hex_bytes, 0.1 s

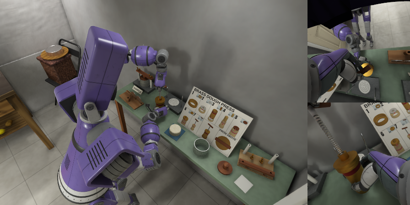R 34 954 899, -13 53 84, 99 0 15, 54, tips 15 12 124, 24 81 125, 7 81 125, -10 43 56. L 29 751 902, 12 87 49, 19 -50 84, 11, tips 15 -34 124, 24 -60 125, 5 -59 125, -10 -43 56. Base. Camera 1854, -1 71 70, 100 1 0

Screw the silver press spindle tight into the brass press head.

80080080080080080097A8008008008008008008008008008008008008008008008067828CFFFF800800800800800800800800800800800800800800800
